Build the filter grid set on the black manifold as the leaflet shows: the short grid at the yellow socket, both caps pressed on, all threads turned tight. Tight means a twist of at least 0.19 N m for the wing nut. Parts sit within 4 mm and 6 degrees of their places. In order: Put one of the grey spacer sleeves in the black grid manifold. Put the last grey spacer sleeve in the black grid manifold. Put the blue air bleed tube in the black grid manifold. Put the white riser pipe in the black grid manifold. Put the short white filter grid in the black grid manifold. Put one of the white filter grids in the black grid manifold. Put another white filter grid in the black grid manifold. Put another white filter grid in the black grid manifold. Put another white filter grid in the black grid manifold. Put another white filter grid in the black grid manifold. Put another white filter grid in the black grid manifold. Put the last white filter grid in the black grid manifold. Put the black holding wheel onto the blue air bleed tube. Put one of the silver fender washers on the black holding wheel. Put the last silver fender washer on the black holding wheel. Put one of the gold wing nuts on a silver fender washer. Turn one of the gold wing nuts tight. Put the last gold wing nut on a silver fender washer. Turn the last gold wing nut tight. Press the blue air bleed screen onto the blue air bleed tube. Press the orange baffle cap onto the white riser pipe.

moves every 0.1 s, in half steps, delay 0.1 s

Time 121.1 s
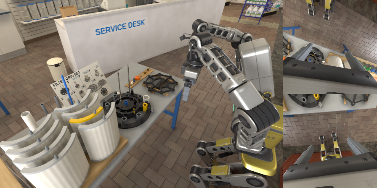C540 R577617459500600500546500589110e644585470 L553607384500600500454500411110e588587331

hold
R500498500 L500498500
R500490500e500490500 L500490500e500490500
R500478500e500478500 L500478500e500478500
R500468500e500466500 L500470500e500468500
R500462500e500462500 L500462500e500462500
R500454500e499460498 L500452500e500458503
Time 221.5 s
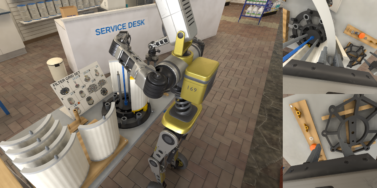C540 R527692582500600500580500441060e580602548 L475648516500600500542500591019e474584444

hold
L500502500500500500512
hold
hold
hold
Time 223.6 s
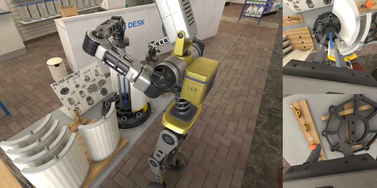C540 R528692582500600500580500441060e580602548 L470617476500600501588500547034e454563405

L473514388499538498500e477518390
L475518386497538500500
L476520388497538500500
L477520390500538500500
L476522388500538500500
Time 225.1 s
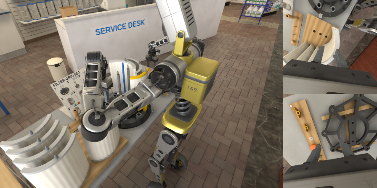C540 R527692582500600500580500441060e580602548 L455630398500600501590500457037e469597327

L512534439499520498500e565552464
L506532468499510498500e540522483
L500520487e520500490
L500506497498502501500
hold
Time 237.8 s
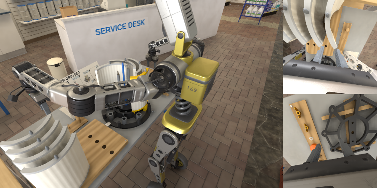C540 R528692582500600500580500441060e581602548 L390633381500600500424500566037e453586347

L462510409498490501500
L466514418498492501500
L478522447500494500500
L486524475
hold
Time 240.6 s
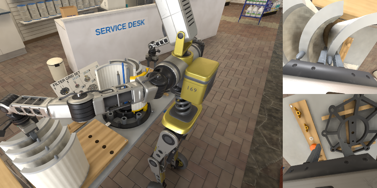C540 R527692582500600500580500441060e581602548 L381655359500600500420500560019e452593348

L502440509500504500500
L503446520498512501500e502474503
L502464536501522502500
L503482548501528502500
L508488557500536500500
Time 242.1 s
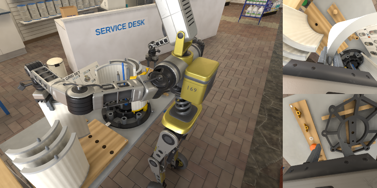C540 R527692582500600500580500441060e580602548 L395638395499600500509500600019e452587350

L546494558502560499500e498490507
L546496558502556499500
L543496558500550500500
L542498559500546500500
L538498561502544499500
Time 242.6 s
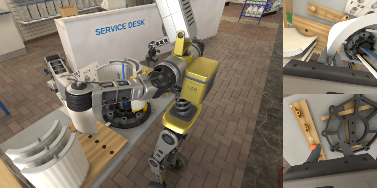C540 R527692582500600500580500441060e580602548 L407637411499600500559501581019e451585352

L534498555502538499500
L527496550500530500500
L529496556500532500500
L536498568500538500500e488486544
L544498585500544500500e486484561
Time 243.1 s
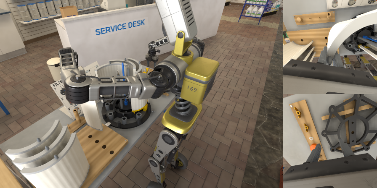C540 R527692582500600500580500441060e580602548 L416637427499600500584500554019e448583360

L548496597502550499500e485484574
L545498596502548499500
L536498588500544500500
L528498577500538500500
L523498568502534499500
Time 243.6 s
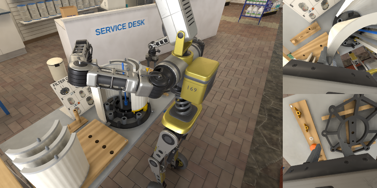C540 R527692582500600500580500441060e580602548 L427637450500600500599500517019e444580379

L522498559502532499500
L518498554501530502500
L517498562501534502500
L520498573500540500500
L520500573500540500500
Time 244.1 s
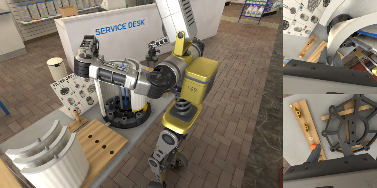C540 R527692582500600500580500441060e580602548 L433637469500600501598500480019e445580396

L515502564500536500500
L509514538500524500500
L504522515500510500500
L500516503
hold
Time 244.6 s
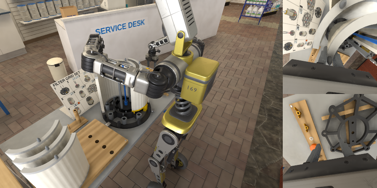C540 R527692582500600500580500441060e580602548 L436641481500600500591500458019e448583409

hold
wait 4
L502498499
L503500500
L502502503
L501506502
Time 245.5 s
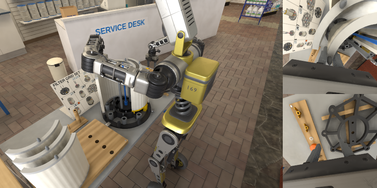C540 R527692582500600500580500441060e580602548 L436641481500600500591500458019e448584409

L502508499
L502510499
L500510500
L500510500
L500510500
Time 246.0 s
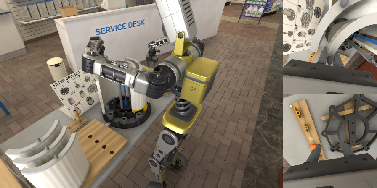C540 R527692582500600500580500441060e580602548 L436644481500600500591500458019e447585410

L502508499
L500508500
L500510500
L500510500e501498502
L500508500
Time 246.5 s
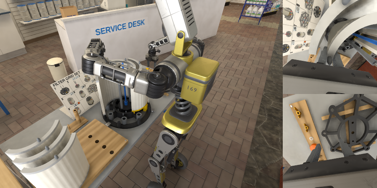C540 R527692582500600500580500441060e580602548 L436647481500600500591500458019e447587410

L500504500
hold
hold
hold
L503504500500500500512
hold
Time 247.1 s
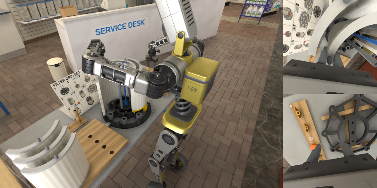C540 R527692582500600500580500441060e580602548 L436649481500600500591500458019e447586410

L500502500
hold
L500484500
L500458500
L498440497
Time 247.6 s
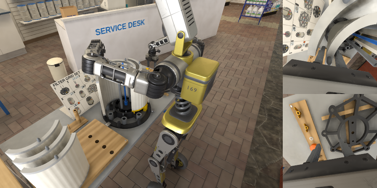C540 R528692582500600500580500441060e580602548 L437649481500600500591500458031e447586410

L497432490500496500500
L488444467500484500500
L474468435500468500500
L466488408500452500500
L462494393499438498500
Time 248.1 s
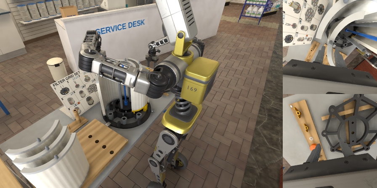C540 R528693582500600500580500441060e580602548 L434633474500600501595500470031e446579402

L462494386499430498500e495492396
L464496385499426498500e502494396
L466498385500426500503
L465500386498426501500
L470502400497434500500
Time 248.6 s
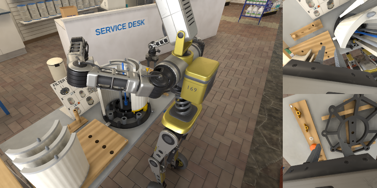C540 R528692582500600500580500441060e580602548 L424632446500600501596500529031e445579373

L477502422499448498500
L479502436499458498500
L480500437499458498500
L478500424500450500500
L471500402498436501500
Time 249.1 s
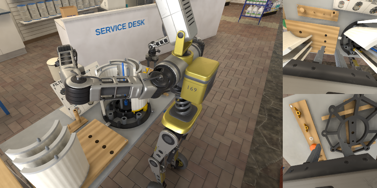C540 R528692582500600500580500441060e580602548 L417632422500600500567499574034e449582356

L466502388498428501500
L465502386500426500500
L465502386499424498503
L464502385499424498500
L465502386498424501500
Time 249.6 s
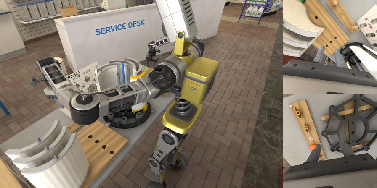C540 R527692582500600500580500441060e580602548 L407633390500600500501500600034e458589340

L466502385498424501500
L468504394498430501500
L470506410500440500500
L473506428500452500500
L478508444497462500500
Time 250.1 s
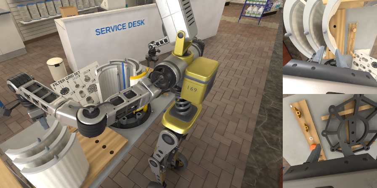C540 R528692582500600500580500441060e580602548 L398634360500600501437499578037e463593333

L482514459497472500500
L487524472498482501500
L494522485498490501500
L498512494
L499502498500498500500
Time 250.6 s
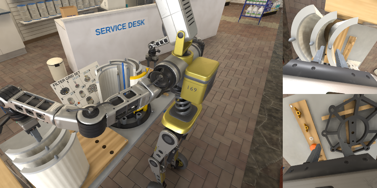C540 R527692582500600500580500441060e580602548 L394638350500600500420500560037e463594333

hold
hold
hold
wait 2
L500520503
L500542503500502500497
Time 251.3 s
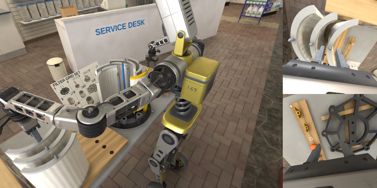C540 R527692582500600500580500441060e580602548 L394639350500600500420500559037e463594333

L500554500
L500556500501500502500
L500550500
L500540500
L500522500
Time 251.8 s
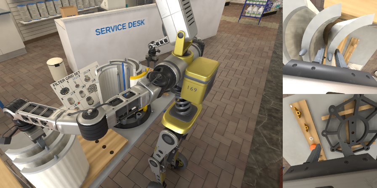C540 R527692582500600500580500441060e580602548 L394653350500600500420500560034e464596332

hold
hold
L500498500500500500466
hold
hold
hold
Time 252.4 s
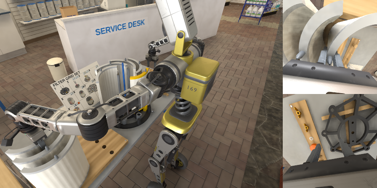C540 R527692582500600500580500441060e580602548 L394655350500600500420500560018e464596332

L500500500
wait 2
L500476500
L500450503
L502442513500504500500
L505448526500512500500
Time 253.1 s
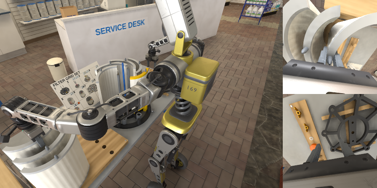C540 R527692582500600500580500441060e580602548 L394648350500600500420500560019e464596332

L509468548501524502500
L512486569501532502500
L517494570500534500500
L520494563500532500500
L522494553502530499500
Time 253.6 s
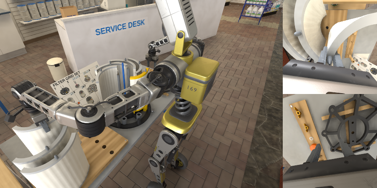C540 R527692582500600500580500441060e580602548 L397642365500600499438500579019e462594334

L530494550502530499500
L540494550500536500500
L551492552501542502500
L561492552502548499500
L568492554502552499500
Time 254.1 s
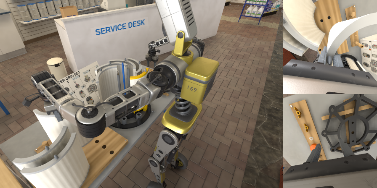C540 R527692582500600500580500441060e580602548 L408641380499600500470500595019e462595333

L575492556500554500500
L582492559500558500500
L583492560502560499500
L583492560502560499500e494488509
L582490563500560500500e486482518
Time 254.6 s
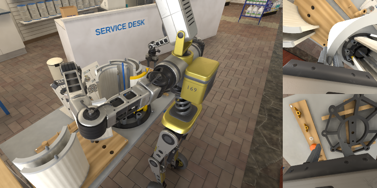C540 R528692582500600500580500441060e580602548 L430639396500600500525500597019e463595332

L578490564500558500500e479478526
L563492558500548497500e476482528
L547494550502538499500
L534496549500532500500
L525494554500530500500
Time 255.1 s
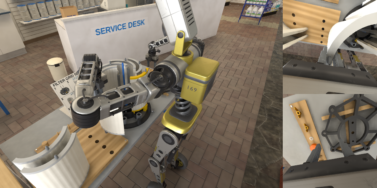C540 R527692582500600500580500441060e580602548 L447638410500600500564500577019e458590339

L516494568502530499500
L507494580502530499500
L499494586500528500500
L495494586500524500500e472472583
L491494584501524502500
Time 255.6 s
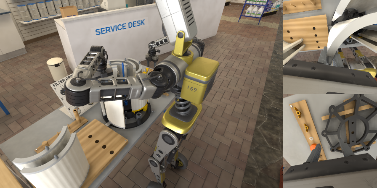C540 R527692582500600500580500441060e580602548 L450637432500600499585500553019e448584358

L486496585501524502500
L483500580502522499500
L484506569502520499500
L488516544501512502500
L494522519501504502500
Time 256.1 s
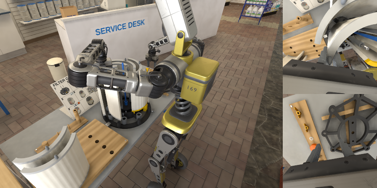C540 R527692582500600500580500441060e580602548 L447638453500600500594500535019e444581380

L498514504
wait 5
L500498500
hold
hold
L500500500
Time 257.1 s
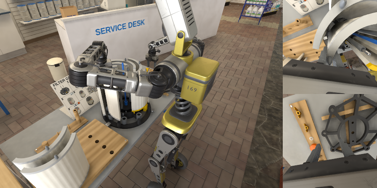C540 R527692582500600500580500441060e580602548 L446641455500600500594500534019e444582382

L501504502
L501506502
L503508500
L502508499
L500508500
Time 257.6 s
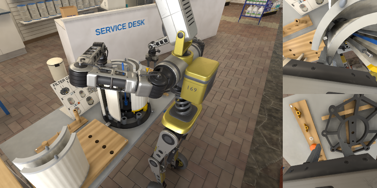C540 R527692582500600500580500441060e580602548 L446643455500600500594500534019e443583383

L500510500
L500510500
L500510500
L500508500
L500508500
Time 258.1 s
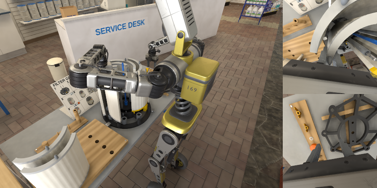C540 R527692582500600500580500441060e580602548 L446646455500600500594500534019e443585383

L500508500
L500510500
L500510500
L500506500
hold
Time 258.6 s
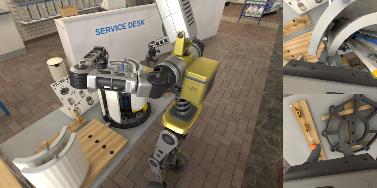C540 R528692582500600500580500441060e580602548 L446648455500600500594500534019e443586383

hold
L500498500
hold
hold
hold
L500500500500500500511
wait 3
L500492500
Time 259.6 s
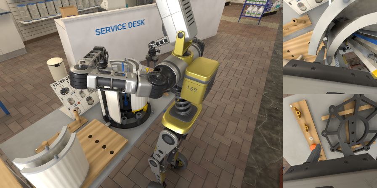C540 R527692582500600500580500441060e580602548 L446648455500600500594500534030e443586383

L500472500
L502452499500502500500
L504436492
L504438479500506500500
L508462457500512500500
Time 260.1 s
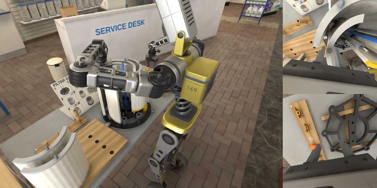C540 R528692582500600500580500441060e580602548 L446637454500600500594500533030e444582382

L507482442500514500500
L499492446499514498500
L486494445499516498503
L468494431500520500500
L454494415500524500500e523510420
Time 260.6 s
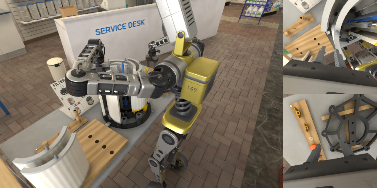C540 R528693582500600500580500441060e580602548 L445632438500600500598500519033e446582368

L442496409500528500500
L434498409498528501500
L430502410497526500500
L428502411499526498500
L428504411500528500500
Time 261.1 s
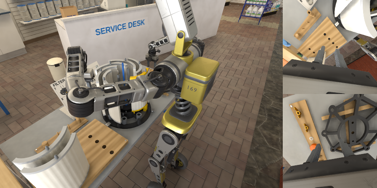C540 R528692582500600500580500441060e580602548 L428632413500600500600500494033e452587348

L428504411498528501503
L428506411498528501500
L427506412498526501500
L427506412498526501500
L427506412500528500500
